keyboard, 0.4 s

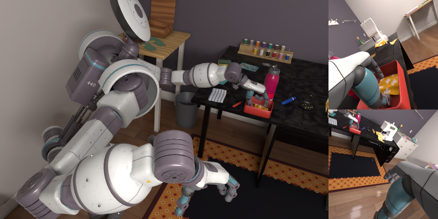R 131 610 473, 0 100 0, 90 0 43, 119, tips 21 -14 152, 30 130 154, 6 130 155. L 580 855 1338, 29 96 -4, -95 29 13, 32, tips 21 -22 153, 22 -94 155, 8 -54 92. Base. Camera 1643, 3 56 83, 100 -5 0

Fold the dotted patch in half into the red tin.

L> a9 r30 w10 q1 j2
